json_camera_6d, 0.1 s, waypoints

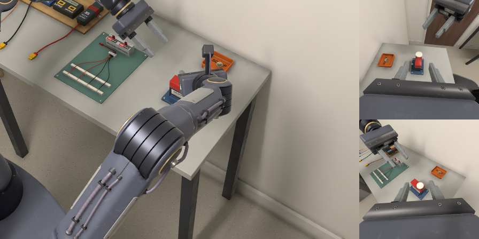R 38 -119 1311, -19 -31 93, 98 -15 15, 52. L -61 -201 1389, 66 72 20, -56 66 -51, 52. Camera 1174, 3 -59 -80
{"right": {"position": [0.038, -0.119, 1.311], "rotation": [-0.094, -0.937, -0.336, 0.978, -0.151, 0.145], "gripper": 0.052}, "left": {"position": [-0.061, -0.201, 1.389], "rotation": [0.499, -0.223, -0.837, -0.557, 0.658, -0.507], "gripper": 0.052}}

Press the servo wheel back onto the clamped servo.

{"done": true}
